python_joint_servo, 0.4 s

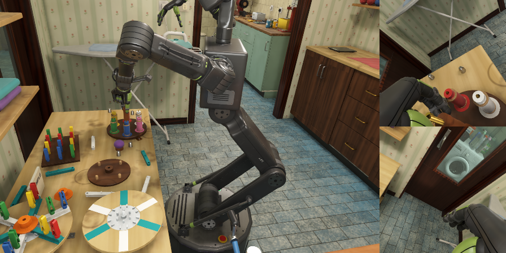R joints 45 110 4 114 113 -93 24, 287 -401 1207, 0 0 -100, 100 0 0, 96, tips 15 -12 123, 21 106 124, 4 106 125, -13 107 122, -28 104 102. L joints 121 26 -138 113 95 -15 17, 432 38 893, 0 1 -100, -45 89 1, 20, tips 15 -29 124, 23 -64 125, 6 -64 125, -10 -43 56, -22 -42 51. Torso joints 372. Base. Camera 106 1141 1437, 2 -87 -49, -100 -6 5
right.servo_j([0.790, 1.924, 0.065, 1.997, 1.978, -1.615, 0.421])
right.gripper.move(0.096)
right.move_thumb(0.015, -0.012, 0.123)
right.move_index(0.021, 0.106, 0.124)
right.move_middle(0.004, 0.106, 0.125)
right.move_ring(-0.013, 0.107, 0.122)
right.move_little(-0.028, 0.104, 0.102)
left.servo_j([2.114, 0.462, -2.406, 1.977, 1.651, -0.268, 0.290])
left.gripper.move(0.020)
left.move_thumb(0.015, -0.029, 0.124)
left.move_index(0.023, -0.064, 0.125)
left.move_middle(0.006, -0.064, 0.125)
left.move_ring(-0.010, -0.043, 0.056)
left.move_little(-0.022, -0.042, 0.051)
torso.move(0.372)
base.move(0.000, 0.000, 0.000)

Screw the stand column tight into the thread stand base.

right.servo_j([0.790, 1.923, 0.064, 1.992, 1.978, -1.617, 0.417])
left.servo_j([1.744, 0.623, -1.928, 1.796, 2.003, -0.719, -0.585])
left.gripper.move(0.005)
left.move_thumb(0.014, -0.043, 0.120)
left.move_index(0.022, -0.057, 0.123)
left.move_middle(0.006, -0.057, 0.122)
left.move_little(-0.021, -0.041, 0.052)
torso.move(0.371)
